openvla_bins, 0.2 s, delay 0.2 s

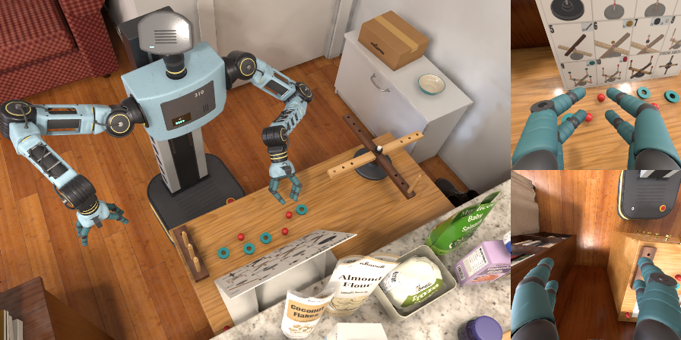R -464 174 1254, -2 54 84, 83 -46 31, 112, tips 19 -66 131, 19 66 131, -19 66 131, -19 -66 131. L 110 96 1426, 21 96 21, -95 25 -19, 27, tips 18 22 132, 19 -22 131, -19 -22 131, -19 22 131. Base. Camera 2087, 2 -54 -84

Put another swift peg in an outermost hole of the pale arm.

128 128 128 128 128 128 255 128 128 128 128 128 128 128 128 128 128 128 128 90 137 128 127 140 145 62 128 128 128 128 128 128 128 128 128 128 128 128 128 128 128
